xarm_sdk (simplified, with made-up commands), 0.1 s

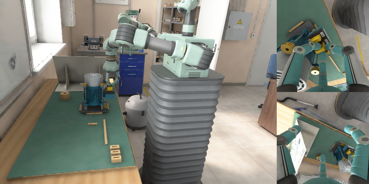R 332 -412 316, 0 0 -100, 9 100 0, 118, tips 0 -67 147, 58 33 147, -58 33 147. L 444 -105 174, 0 0 -100, -100 1 0, 14, tips 0 15 146, 14 -7 146, -12 -7 145. Base. Camera 541 1053 576, -22 -91 -36, -98 21 6
right.set_servo_cartesian([331.9, -412.1, 315.5, 179.9, -0.1, 175.0])
right.set_gripper_position(707)
right.move_thumb(0.0, -67.3, 146.6)
right.move_index(58.1, 33.4, 146.8)
right.move_middle(-58.1, 33.2, 146.8)
left.set_servo_cartesian([444.3, -105.4, 174.4, 179.9, 0.1, -90.7])
left.set_gripper_position(82)
left.move_thumb(0.0, 15.4, 145.5)
left.move_index(13.7, -6.8, 145.6)
left.move_middle(-12.0, -7.2, 145.0)
base.move(0.0, 0.0, 0.0)

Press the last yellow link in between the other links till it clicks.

right.set_servo_cartesian([332.2, -412.2, 315.4, 180.0, -0.1, 175.0])
right.set_gripper_position(710)
right.move_thumb(0.0, -68.0, 146.6)
right.move_index(59.0, 33.4, 146.7)
right.move_middle(-59.1, 33.4, 146.6)
left.set_servo_cartesian([445.0, -105.9, 183.1, 179.9, 0.1, -90.6])
left.set_gripper_position(98)
left.move_thumb(0.0, 15.7, 145.6)
left.move_index(14.6, -8.3, 145.9)
left.move_middle(-14.5, -8.2, 146.0)
base.move(0.1, 0.1, 0.0)
